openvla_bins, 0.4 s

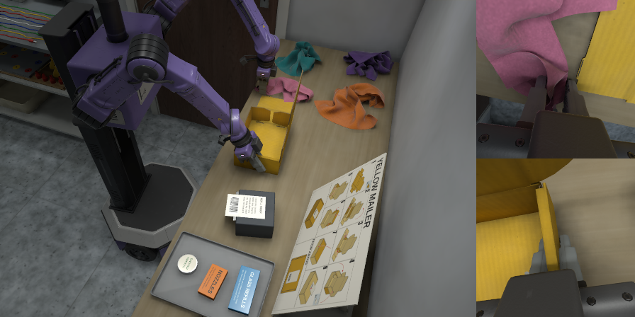R 79 25 1209, 50 66 56, -27 74 -62, 13. L 106 -290 1486, -1 64 76, -27 74 -62, 25. Base. Camera 1766, 1 -64 -76

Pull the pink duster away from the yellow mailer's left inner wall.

128 128 128 128 128 128 24 141 103 146 127 128 128 31 128 128 128
